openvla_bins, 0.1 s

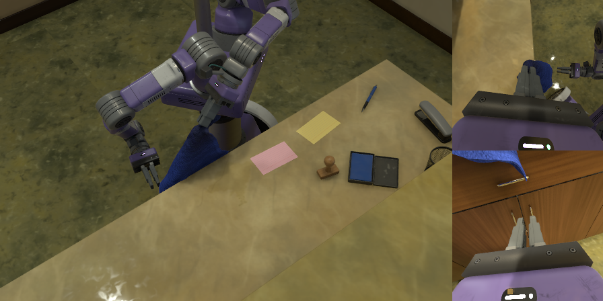R -243 111 1966, 41 79 -45, -91 34 -22, 12. L -62 -82 1603, -51 81 27, -41 -51 76, 4. Camera 2199, -5 -63 -77

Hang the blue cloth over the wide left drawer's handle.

128 128 128 128 128 128 33 128 128 128 128 128 128 0
